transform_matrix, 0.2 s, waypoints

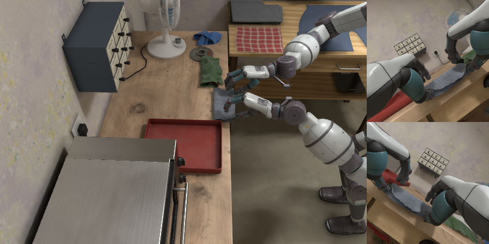R 706 -114 857, 69 14 -71, 69 16 70, 36, tips 21 30 153, 30 86 154, 6 86 154. L 707 27 859, 69 -15 -71, -69 15 -71, 36, tips 21 -30 153, 30 -86 154, 6 -86 154. Base. Camera 791 1004 1855, 9 -67 -74, -100 -9 -4
right matrix: -0.213 0.693 0.689 0.706 0.977 0.157 0.144 -0.114 -0.008 0.704 -0.710 0.857; gripper: 0.036; thumb: 0.021 0.030 0.153; index: 0.030 0.086 0.154; middle: 0.006 0.086 0.154
left matrix: -0.210 -0.693 0.690 0.707 -0.978 0.147 -0.149 0.027 0.002 -0.706 -0.709 0.859; gripper: 0.036; thumb: 0.021 -0.030 0.153; index: 0.030 -0.086 0.154; middle: 0.006 -0.086 0.154
base: 0.000 0.000 0.000

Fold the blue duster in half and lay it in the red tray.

right matrix: -0.213 0.693 0.689 0.700 0.977 0.157 0.145 -0.113 -0.008 0.704 -0.710 0.860; gripper: 0.037; index: 0.030 0.087 0.154
left matrix: -0.210 -0.693 0.689 0.701 -0.978 0.147 -0.149 0.027 0.002 -0.705 -0.709 0.861; thumb: 0.021 -0.029 0.153; middle: 0.006 -0.087 0.154
